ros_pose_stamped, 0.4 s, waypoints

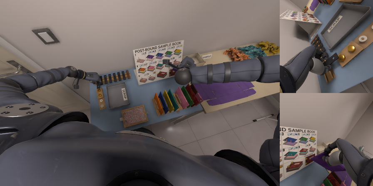R 579 -138 282, 48 2 -88, 80 -42 43, 0, tips 16 40 124, 22 55 125, 9 55 125, -10 41 58, -20 38 54. L 454 469 58, 14 13 -98, -43 90 5, 9, tips 15 -31 124, 15 -66 126, 7 -44 68, -10 -41 60, -21 -40 55. Base. Head 13 63. Camera 111 15 735, 44 10 -89, 23 -97 0
right_pose: {position: {x: 0.5789, y: -0.1385, z: 0.2819}, orientation: {x: 0.816, y: 0.522, z: 0.214, w: 0.126}}
right_gripper: {position: 0.0000}
right_thumb: {thumb_x: 0.0155, thumb_y: 0.0398, thumb_z: 0.1237}
right_index: {index_x: 0.0220, index_y: 0.0548, index_z: 0.1249}
right_middle: {middle_x: 0.0089, middle_y: 0.0545, middle_z: 0.1248}
right_ring: {ring_x: -0.0095, ring_y: 0.0406, ring_z: 0.0579}
right_little: {little_x: -0.0201, little_y: 0.0383, little_z: 0.0540}
left_pose: {position: {x: 0.4543, y: 0.4687, z: 0.0576}, orientation: {x: -0.217, y: 0.972, z: 0.046, w: 0.084}}
left_gripper: {position: 0.0092}
left_thumb: {thumb_x: 0.0151, thumb_y: -0.0305, thumb_z: 0.1245}
left_index: {index_x: 0.0151, index_y: -0.0657, index_z: 0.1258}
left_middle: {middle_x: 0.0065, middle_y: -0.0438, middle_z: 0.0677}
left_ring: {ring_x: -0.0100, ring_y: -0.0406, ring_z: 0.0601}
left_little: {little_x: -0.0214, little_y: -0.0397, little_z: 0.0546}
base: {forward: 0.0000, left: 0.0000, turn_left: 0.000}
head: {pan: 0.234, tilt: 1.100}

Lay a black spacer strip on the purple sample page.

right_pose: {position: {x: 0.5850, y: -0.0839, z: 0.3007}, orientation: {x: 0.670, y: 0.669, z: 0.316, w: 0.067}}
right_thumb: {thumb_x: 0.0191, thumb_y: 0.0688, thumb_z: 0.1096}
right_index: {index_x: 0.0206, index_y: 0.0405, index_z: 0.1186}
right_middle: {middle_x: 0.0052, middle_y: 0.0401, middle_z: 0.1170}
right_ring: {ring_x: -0.0098, ring_y: 0.0412, ring_z: 0.0577}
right_little: {little_x: -0.0194, little_y: 0.0382, little_z: 0.0544}
left_pose: {position: {x: 0.3938, y: 0.3883, z: 0.0631}, orientation: {x: -0.171, y: 0.979, z: 0.070, w: 0.087}}
left_gripper: {position: 0.0000}
left_thumb: {thumb_x: 0.0151, thumb_y: -0.0349, thumb_z: 0.1234}
left_index: {index_x: 0.0154, index_y: -0.0608, index_z: 0.1247}
left_middle: {middle_x: 0.0065, middle_y: -0.0438, middle_z: 0.0671}
left_ring: {ring_x: -0.0101, ring_y: -0.0407, ring_z: 0.0600}
left_little: {little_x: -0.0211, little_y: -0.0401, little_z: 0.0545}
